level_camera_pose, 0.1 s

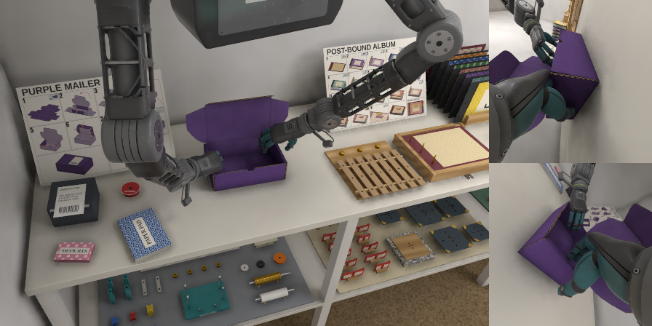R 124 846 1037, -20 90 39, -97 -13 -21, 65, tips 14 5 125, 21 82 126, 4 86 126, -12 84 123. L -89 885 975, -9 71 70, -90 24 -36, 4, tips 12 -38 123, 21 -55 124, 4 -60 124, -13 -65 122. Base. Camera 908, 2 66 75, 100 -3 0
R531712509480590539403487479065t500500500i500500500m500500500r500500500 L478721494491571570410524464004t500500500i500500500m500500500r500500500 B500500500

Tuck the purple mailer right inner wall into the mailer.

R533703507485595526403490480083t500492500i500513499m500510500r500512500 L477724493490567573409523466000t507474488i499511495m500506498r500503499
